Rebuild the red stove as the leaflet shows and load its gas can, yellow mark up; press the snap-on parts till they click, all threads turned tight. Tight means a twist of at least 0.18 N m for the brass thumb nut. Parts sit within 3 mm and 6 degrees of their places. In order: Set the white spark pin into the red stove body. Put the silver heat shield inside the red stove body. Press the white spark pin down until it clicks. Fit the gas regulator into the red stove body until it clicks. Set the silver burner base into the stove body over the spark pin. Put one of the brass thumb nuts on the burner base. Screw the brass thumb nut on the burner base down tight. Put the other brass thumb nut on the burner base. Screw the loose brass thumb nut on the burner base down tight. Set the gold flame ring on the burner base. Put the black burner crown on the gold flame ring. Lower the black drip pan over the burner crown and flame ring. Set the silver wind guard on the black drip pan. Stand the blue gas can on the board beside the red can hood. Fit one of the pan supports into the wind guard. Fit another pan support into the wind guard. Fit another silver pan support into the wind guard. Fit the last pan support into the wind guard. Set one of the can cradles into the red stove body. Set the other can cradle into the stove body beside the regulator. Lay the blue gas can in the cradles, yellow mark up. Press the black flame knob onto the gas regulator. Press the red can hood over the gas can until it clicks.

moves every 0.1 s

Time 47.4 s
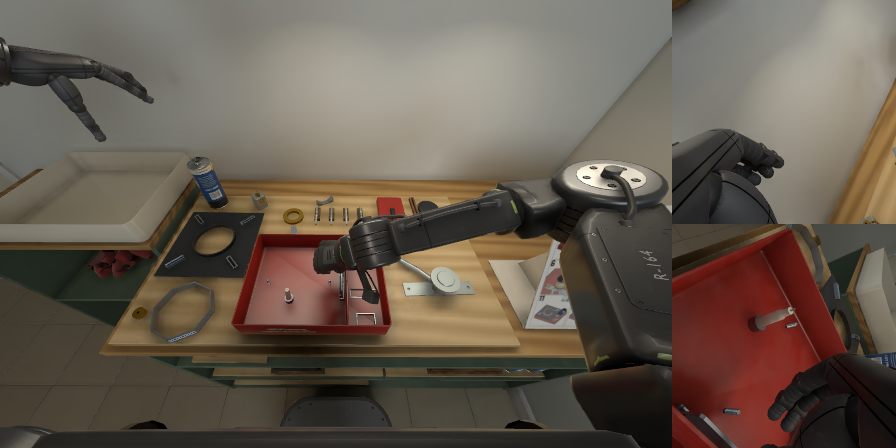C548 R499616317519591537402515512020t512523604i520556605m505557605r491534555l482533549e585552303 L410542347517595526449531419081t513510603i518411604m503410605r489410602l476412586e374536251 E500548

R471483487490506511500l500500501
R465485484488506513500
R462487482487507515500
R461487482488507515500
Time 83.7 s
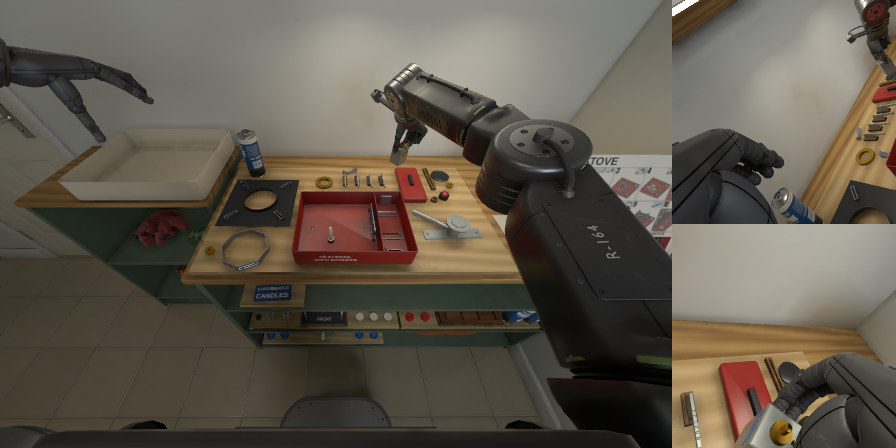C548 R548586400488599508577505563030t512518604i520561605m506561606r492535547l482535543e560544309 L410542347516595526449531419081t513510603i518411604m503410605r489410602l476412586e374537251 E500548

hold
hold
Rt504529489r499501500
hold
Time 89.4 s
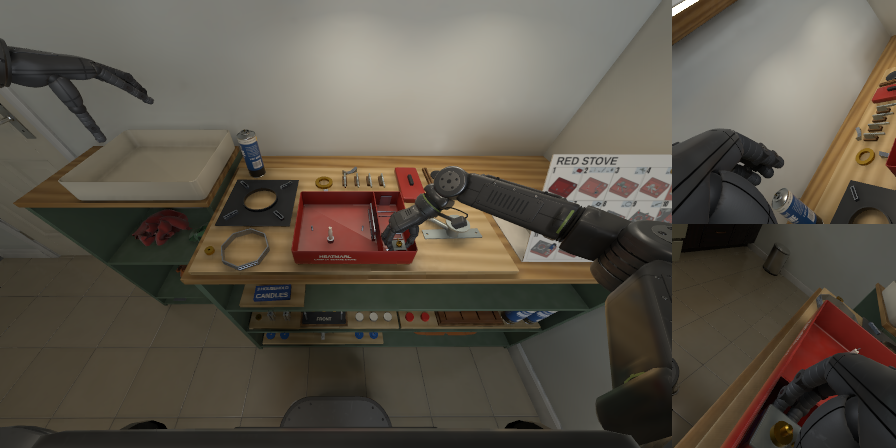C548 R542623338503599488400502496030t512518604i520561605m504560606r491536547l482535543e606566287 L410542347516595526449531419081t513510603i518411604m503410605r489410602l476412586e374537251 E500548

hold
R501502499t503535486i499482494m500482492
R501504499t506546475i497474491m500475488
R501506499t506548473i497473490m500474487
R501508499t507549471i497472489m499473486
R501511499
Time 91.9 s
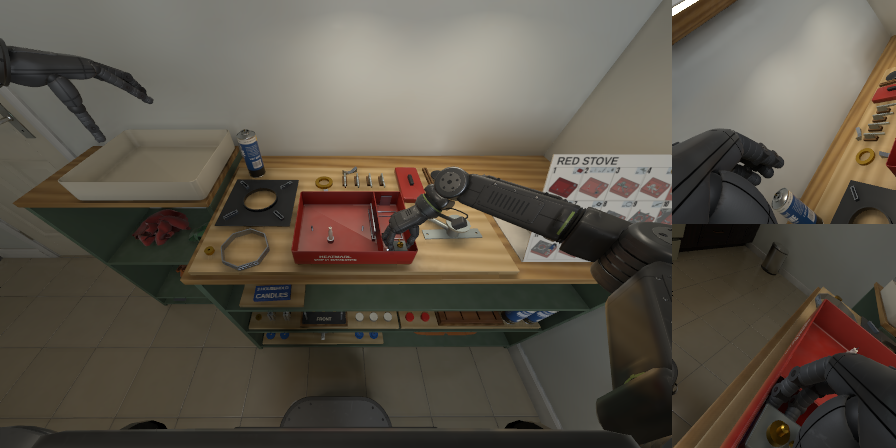C548 R542623338502599489400502497029t514517605i525558605m507559604r491536547l482535542e606566287 L410542347517595526449531419081t513510603i518411604m503410605r489410602l476412586e374536251 E500548

hold
hold
hold
hold
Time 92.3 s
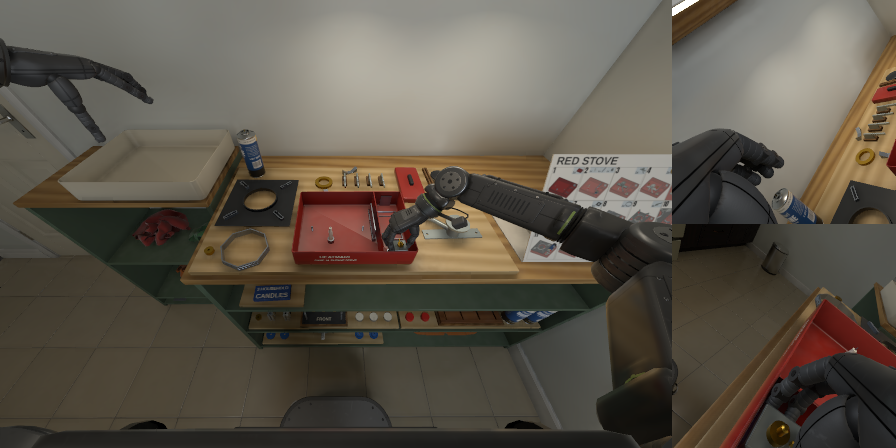C548 R542623338502599489400502497029t513517605i526558605m507558605r491536547l482535543e606566287 L410542347516595526449531419081t513510603i518411604m503410605r489410602l476412586e374536251 E500548

hold
hold
R499500499498499498500
R499502500497499497500
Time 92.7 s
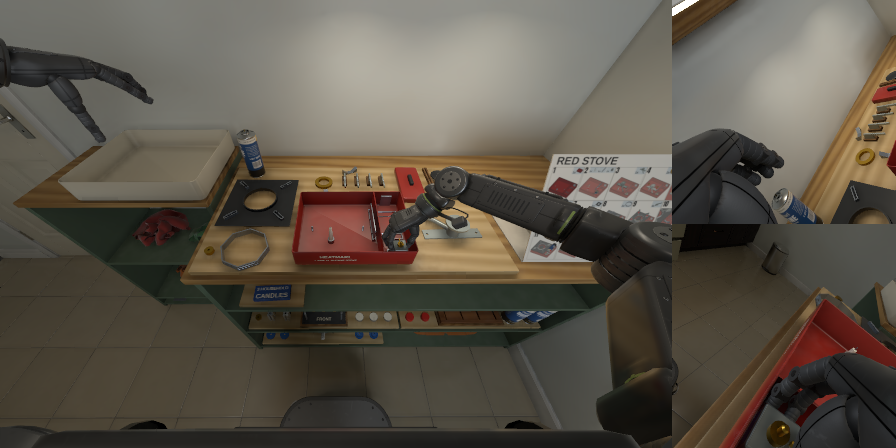C548 R542623338503599489400502497029t513516605i526558605m507558605r491536547l482535543e606566287 L410542347516595526449531419081t513510603i518411604m503410605r489410602l476412586e374536251 E500548

R499505500497499497500
R500508499
R500510499t507551469i491475490m497475488
R500513499
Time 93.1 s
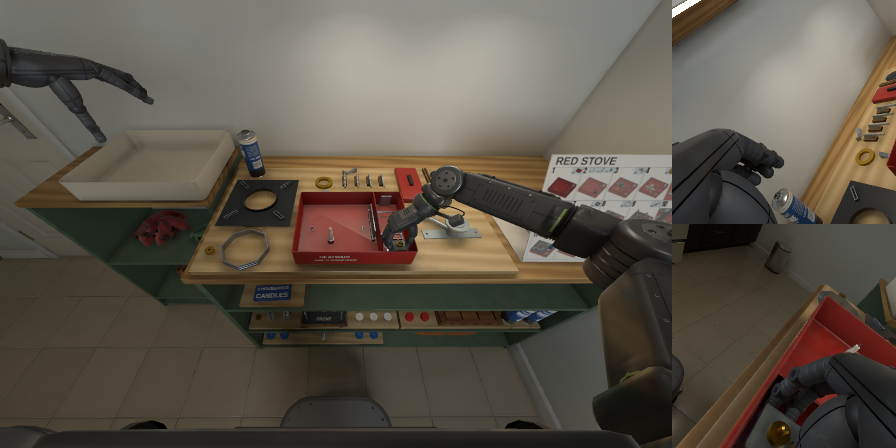C548 R542623339504599486400504497029t514516605i526558605m507558605r491536547l482535543e604567289 L410542347516595526449531420081t513510603i518411604m503410605r489410602l476412586e374537252 E500548

R500515498
R501517497e496504503
R501518497e497503502
hold
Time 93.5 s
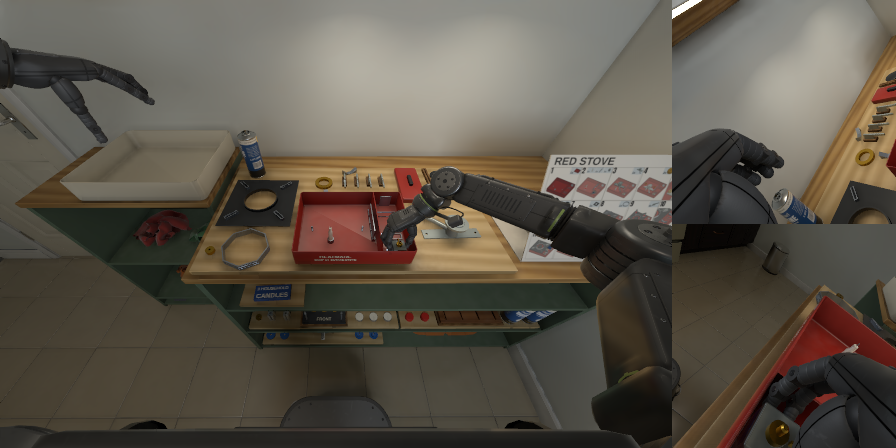C548 R542624340503599487400503497029t515515605i527557605m508557604r491536547l482535543e604567290 L410542347517595526449531420081t513510603i518411604m503410605r489410602l476412586e374537253 E500548

hold
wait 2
R501513497
R501510497
R501506497
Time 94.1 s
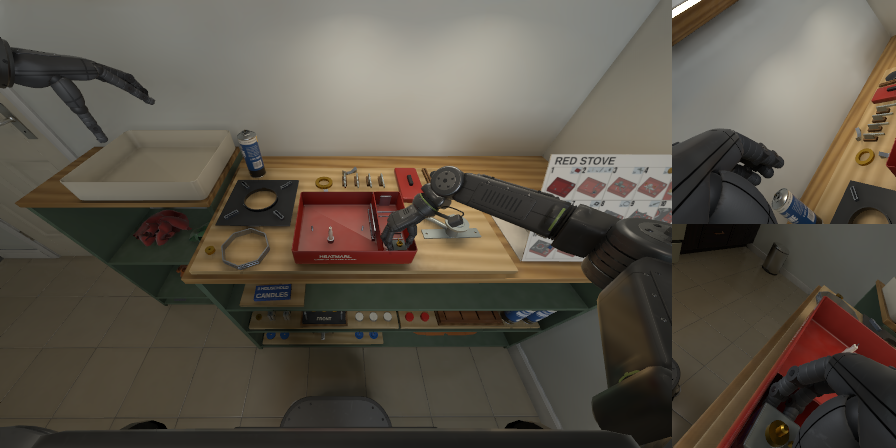C548 R542624340503599486400503497029t515515605i527557605m508557604r491536547l482535543e604567290 L410542348517595526449531420081t513510603i518411604m503410605r489410602l476412586e374536253 E500548

R501503497
R501499497
R501496497
hold
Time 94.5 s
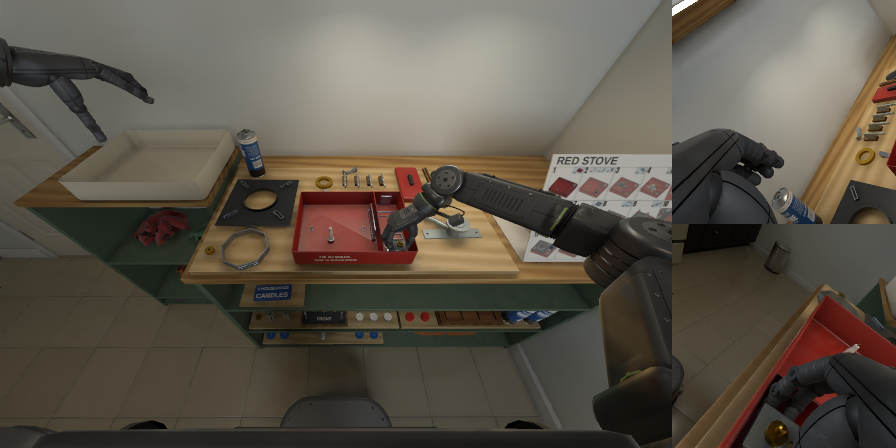C548 R542623339505599486400504497029t515515605i527557605m508557604r491536547l482535543e605566289 L410542347517595526449531419081t513510603i518411604m503410605r489410602l476412586e374536251 E500548

R501497498
hold
hold
hold
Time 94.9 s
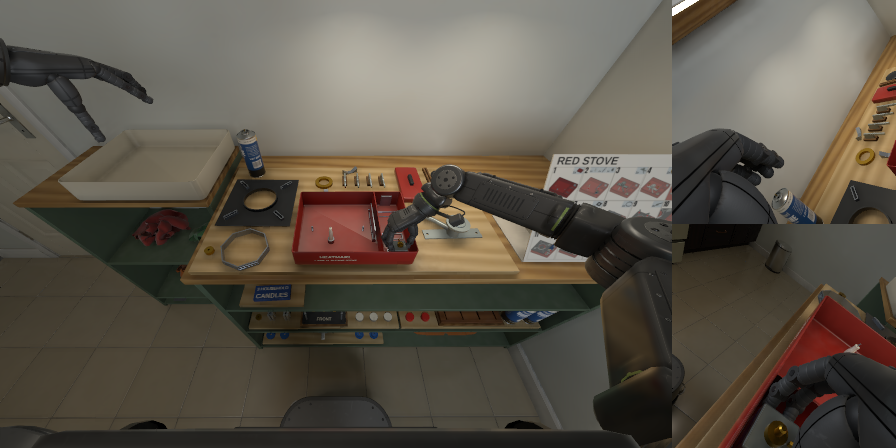C548 R542623339505599486400505497029t515515605i527557605m508557605r491536547l482535543e605566288 L410542347516595526449531419081t513510603i518411604m503410605r489410602l476412586e374536251 E500548

hold
R500497498
R500496498
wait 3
R500496498
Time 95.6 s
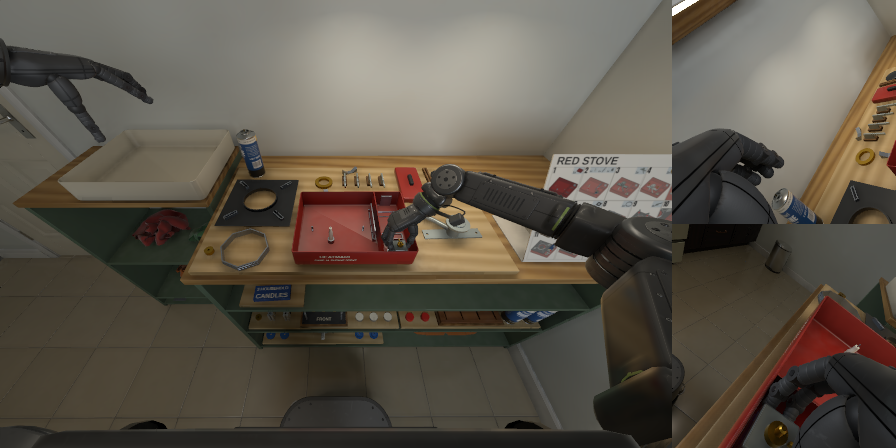C548 R542623338505599486400505497029t515515605i527557605m508557605r491536547l482535543e605566288 L410542347516595526449531419081t513510603i518411604m503410605r489410602l476412586e374536251 E500548

hold
hold
hold
R500500499499499499500
R500502499499498498500
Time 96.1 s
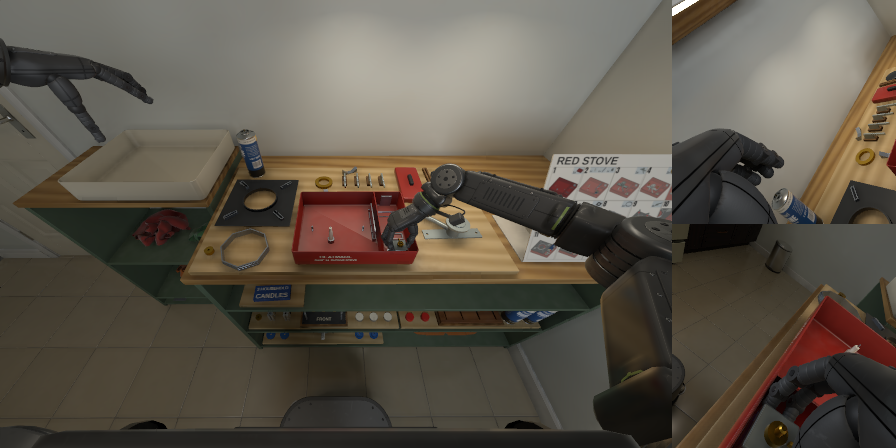C548 R542623339505599485400505497029t515515605i527557605m508557605r491536547l482535543e604565288 L410542347516595526449531419081t513510603i518411604m503410605r489410602l476412586e374536251 E500548

R500505499
R500507499
R500510498
R500512498
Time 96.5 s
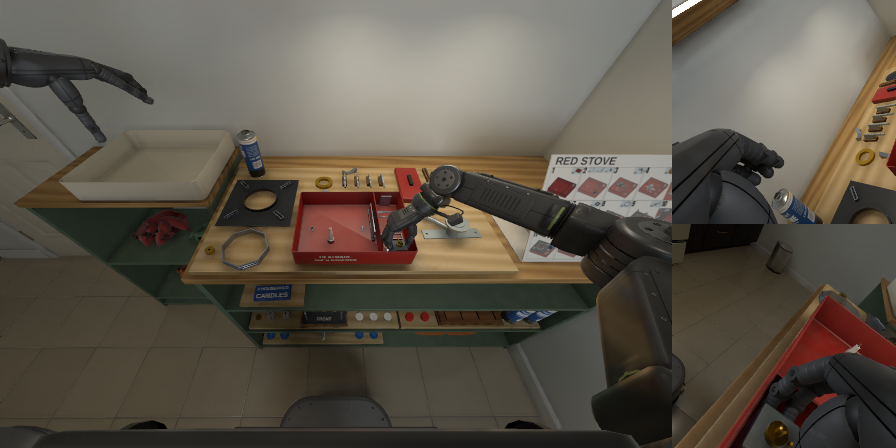C548 R541623340505599486400505496029t515515605i527557605m508557604r491536547l482535543e604566290 L410542347517595526449531420081t513510603i518411604m503410605r489410602l476412586e374537252 E500548

R501515498
R501517498
R501517498
hold
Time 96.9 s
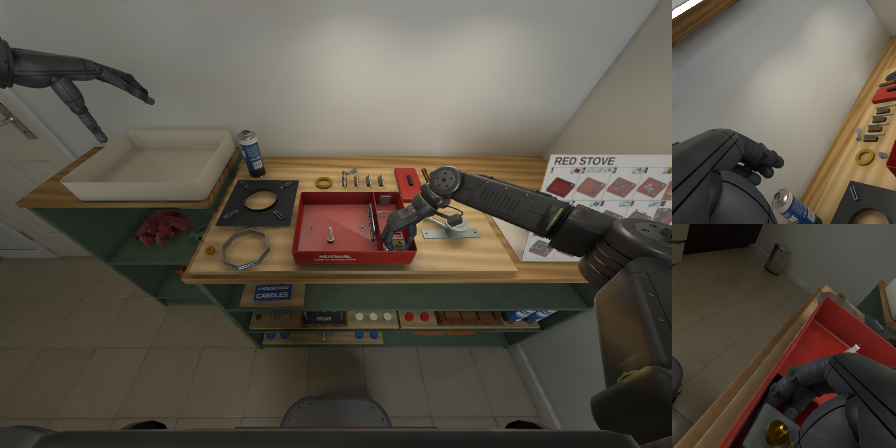C548 R541624341504599486400503496029t515515605i528557605m509557604r491536547l482535543e604567291 L410542348517595526449531420081t513510603i518411604m503410605r489410602l476412586e374537253 E500548

hold
R501513498
R501510498
R501506498
R501503498
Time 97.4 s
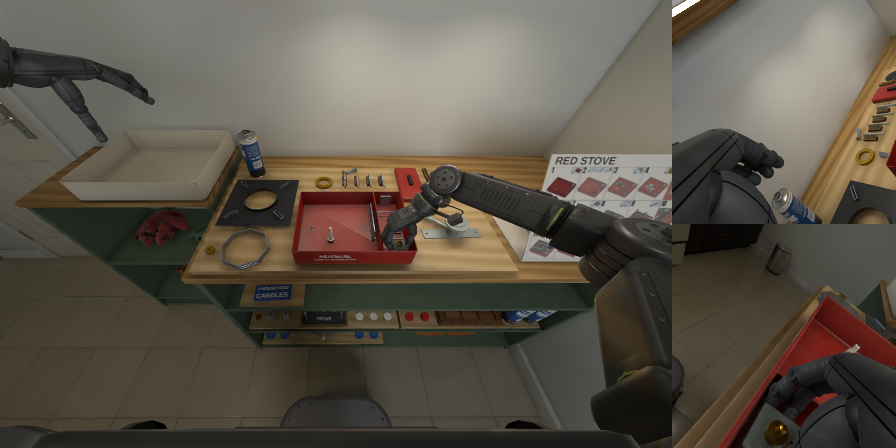C548 R542623340505599485400504496029t515515605i528557605m509557604r491536547l482535543e604567290 L410542348517595526449531419081t513510603i518411604m503410605r489410602l476412586e374536252 E500548

R500500498
R501497498
R501497498
hold
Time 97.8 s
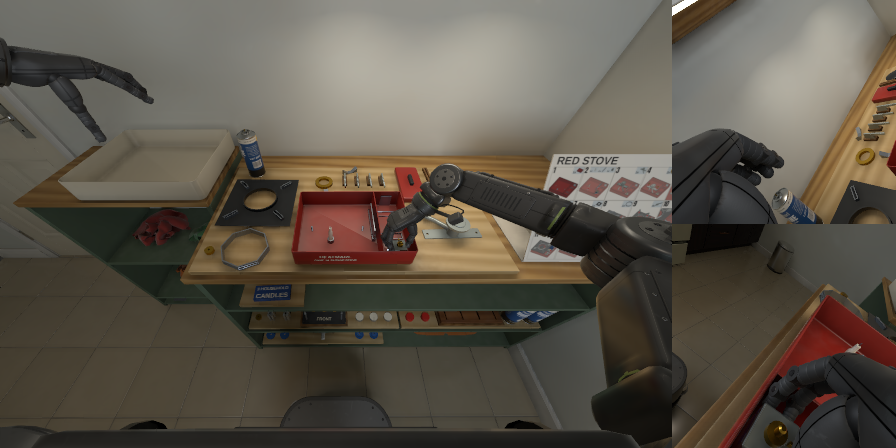C548 R542623339506599485400505496029t515515605i528557605m508557605r491536547l482535543e604566289 L410542347516595526449530419081t513510603i518411604m503410605r489410602l476412586e374536251 E500548

R500497498500499498500
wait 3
R500497498
hold
R500496498
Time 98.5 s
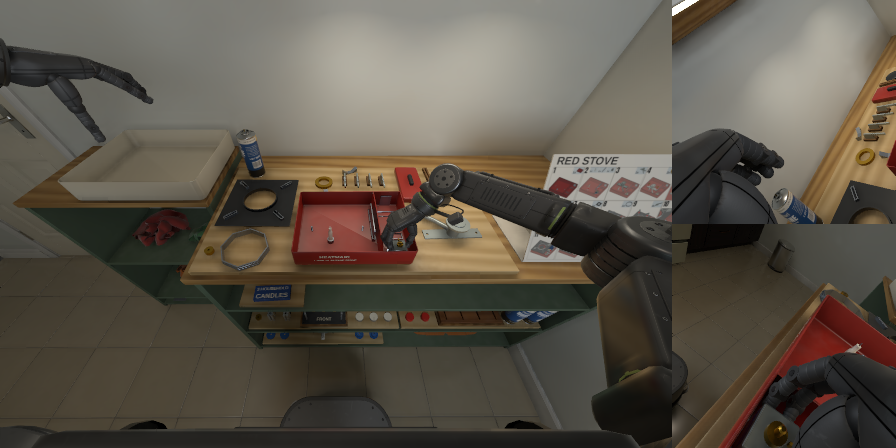C548 R541623339506599485400506496029t515515605i528557605m508557605r491536547l482535543e604566289 L410542347516595526449531419081t513510603i518411604m503410605r489410602l476412586e374536251 E500548

hold
R501497498
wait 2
R500497498
R500496498
